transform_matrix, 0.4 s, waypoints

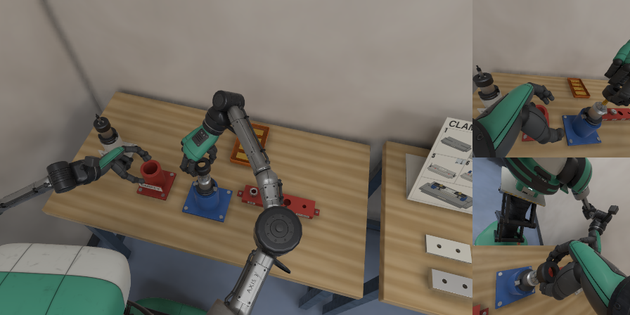R 513 -68 258, 1 2 -100, -77 64 0, 42, tips 15 14 125, 24 72 125, 6 72 126, -10 43 56, -22 42 51. L 481 105 223, 14 -70 -70, -98 -20 0, 62, tips 15 -9 124, 24 -85 125, 6 -85 125, -10 -40 66, -21 -40 60. Base. Camera 93 -269 1046, 51 12 -85, 25 -97 1
right matrix: -0.638 -0.770 0.015 0.513 -0.769 0.638 0.023 -0.068 -0.027 0.003 -1.000 0.258; gripper: 0.042; thumb: 0.015 0.014 0.125; index: 0.024 0.072 0.125; middle: 0.006 0.072 0.126; ring: -0.010 0.043 0.056; little: -0.022 0.042 0.051
left matrix: 0.139 -0.980 0.140 0.481 -0.690 -0.197 -0.696 0.105 0.710 0.000 -0.704 0.223; gripper: 0.062; thumb: 0.015 -0.009 0.124; index: 0.024 -0.085 0.125; middle: 0.006 -0.085 0.125; ring: -0.010 -0.040 0.066; little: -0.021 -0.040 0.060
base: 0.000 0.000 0.000

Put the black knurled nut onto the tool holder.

right matrix: -0.638 -0.770 0.016 0.514 -0.769 0.639 0.023 -0.068 -0.028 0.003 -1.000 0.248; gripper: 0.028; thumb: 0.017 0.041 0.119; index: 0.022 0.059 0.122; middle: 0.006 0.058 0.121; ring: -0.010 0.043 0.055
left matrix: 0.137 -0.981 0.141 0.481 -0.691 -0.196 -0.696 0.105 0.710 -0.002 -0.704 0.224; little: -0.021 -0.040 0.059
